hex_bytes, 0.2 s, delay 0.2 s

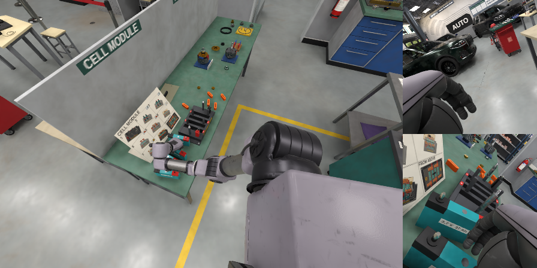R -167 881 421, 0 100 0, 50 0 87, 34, tips 15 22 124, 23 71 125, 5 72 126, -11 40 66, -27 38 60. L -120 730 -325, -27 94 19, 95 29 -9, 42, tips 15 -18 124, 23 -75 125, 5 -75 125, -13 -76 122, -34 -76 109. Base. Camera 1779, 0 86 52, 100 0 0

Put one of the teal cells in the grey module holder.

7FF803815800800800C6B8007DC8017FB7CD8008007D0801800800800800800800800800800800800800900800800800800800800800800800800800800800800800800800800
